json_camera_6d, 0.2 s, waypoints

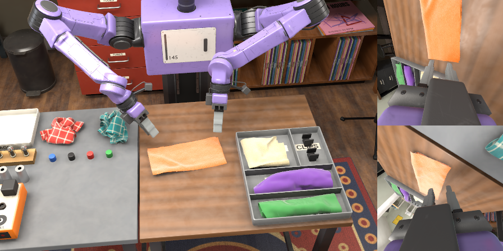R -127 20 1505, 54 71 45, -48 -18 86, 31. L 99 5 1509, -5 96 29, 6 -29 96, 31. Base. Camera 1177, -2 -69 -72
{"right": {"position": [-0.127, 0.020, 1.505], "rotation": [-0.686, 0.684, -0.247, -0.484, -0.177, 0.857], "gripper": 0.031}, "left": {"position": [0.099, 0.005, 1.509], "rotation": [-0.997, -0.061, 0.040, 0.056, -0.289, 0.956], "gripper": 0.031}, "base": [0.000, 0.000, 0.000]}

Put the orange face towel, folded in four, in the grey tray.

{"right": {"position": [-0.115, 0.006, 1.502], "rotation": [-0.645, 0.647, -0.406, -0.622, -0.136, 0.771], "gripper": 0.035}, "left": {"position": [0.096, 0.008, 1.488], "rotation": [-0.977, -0.159, 0.146, 0.196, -0.373, 0.907], "gripper": 0.035}, "base": [0.000, 0.000, 0.000]}
